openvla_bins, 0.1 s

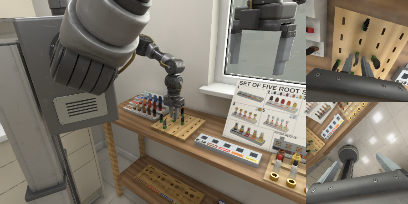R 232 -89 438, 6 91 41, 38 36 -85, 110. L 120 81 1090, 5 91 41, 77 23 -60, 25. Base. Camera 584, -6 -91 -41

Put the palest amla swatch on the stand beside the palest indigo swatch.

128 128 128 128 128 128 255 128 131 129 128 128 128 57 128 128 128
